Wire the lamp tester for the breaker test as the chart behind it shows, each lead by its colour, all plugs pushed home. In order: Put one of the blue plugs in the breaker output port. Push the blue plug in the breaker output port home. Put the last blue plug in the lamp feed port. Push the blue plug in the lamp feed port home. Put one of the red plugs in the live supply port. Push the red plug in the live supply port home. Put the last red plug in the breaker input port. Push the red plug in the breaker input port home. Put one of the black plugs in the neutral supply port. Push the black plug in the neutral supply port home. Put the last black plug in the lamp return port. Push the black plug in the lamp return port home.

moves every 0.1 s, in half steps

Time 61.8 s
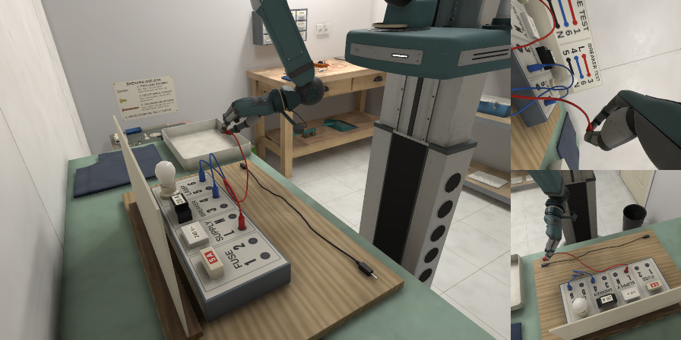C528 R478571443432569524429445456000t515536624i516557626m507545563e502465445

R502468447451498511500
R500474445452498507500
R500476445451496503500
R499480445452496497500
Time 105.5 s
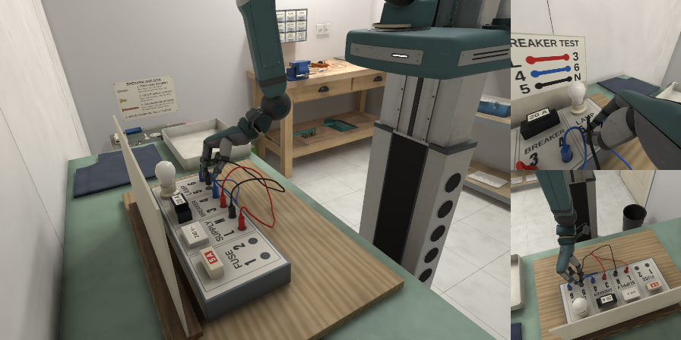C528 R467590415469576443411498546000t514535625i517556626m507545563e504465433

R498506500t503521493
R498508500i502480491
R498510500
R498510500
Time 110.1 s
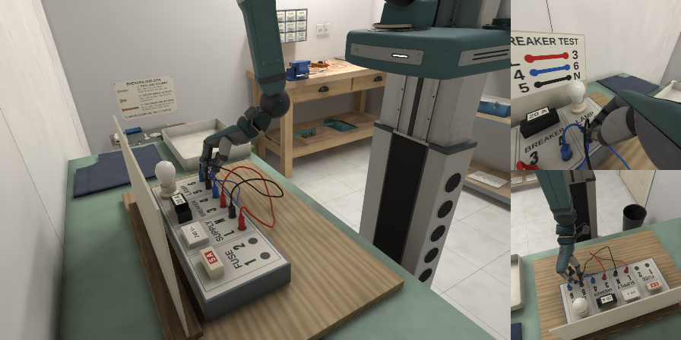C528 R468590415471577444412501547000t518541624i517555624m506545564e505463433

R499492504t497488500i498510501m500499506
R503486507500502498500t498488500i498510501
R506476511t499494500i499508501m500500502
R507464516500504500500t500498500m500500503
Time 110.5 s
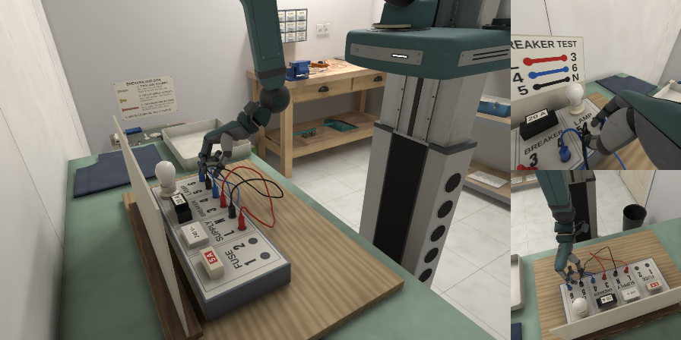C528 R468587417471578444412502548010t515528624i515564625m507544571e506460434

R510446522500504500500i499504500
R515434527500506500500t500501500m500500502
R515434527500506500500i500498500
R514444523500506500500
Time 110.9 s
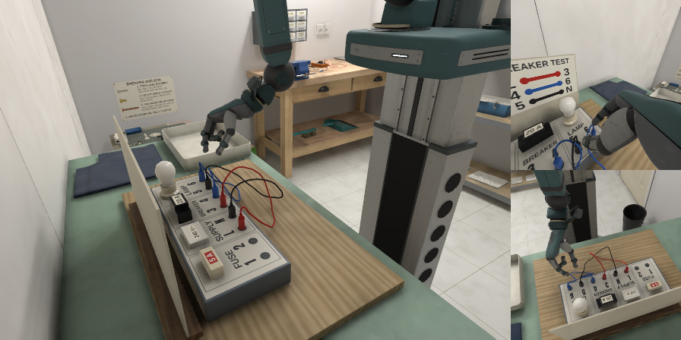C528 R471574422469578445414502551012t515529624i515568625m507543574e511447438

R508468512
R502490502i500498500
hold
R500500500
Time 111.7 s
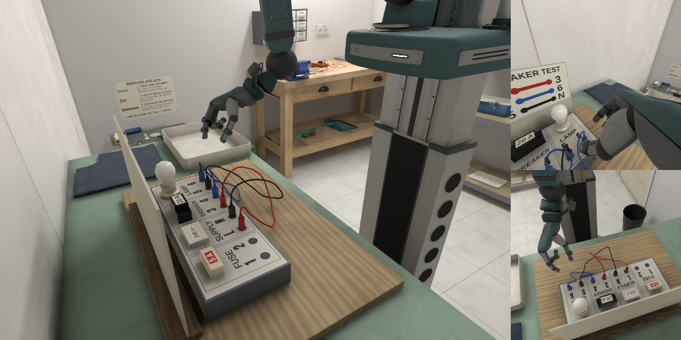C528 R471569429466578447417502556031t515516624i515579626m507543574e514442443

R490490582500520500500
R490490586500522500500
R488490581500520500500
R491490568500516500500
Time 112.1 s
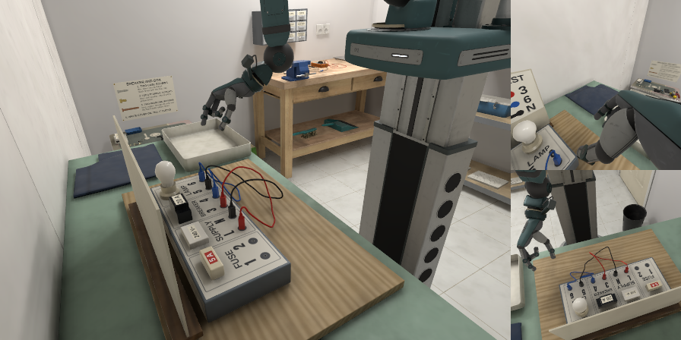C528 R468567446458578453427502568037t515511624i515583626m507543574e515439453

R494492552500512500500
R497496528
R498500510502502500500
hold
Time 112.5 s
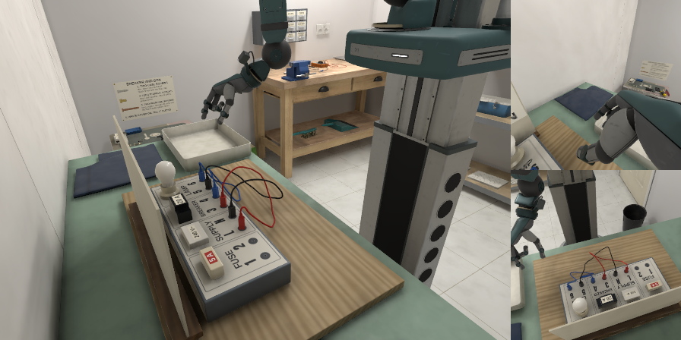C528 R467566453456578455430502572037t515511624i515583626m507543574e516438457

hold
hold
hold
hold
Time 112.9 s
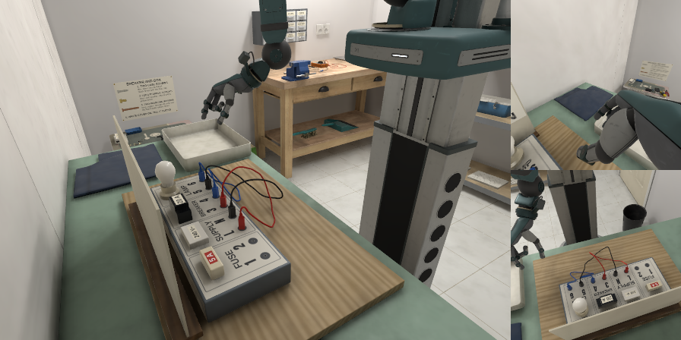C528 R467566453456578455430501572037t515511624i515583626m507543574e516438457

hold
hold
hold
hold
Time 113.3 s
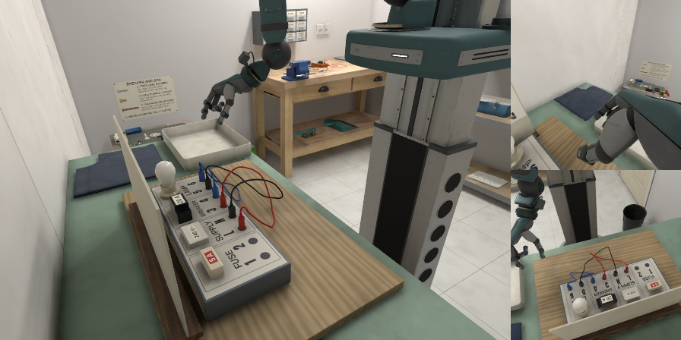C528 R467566453456578455430501572037t515511624i515583626m507543574e516438457

done
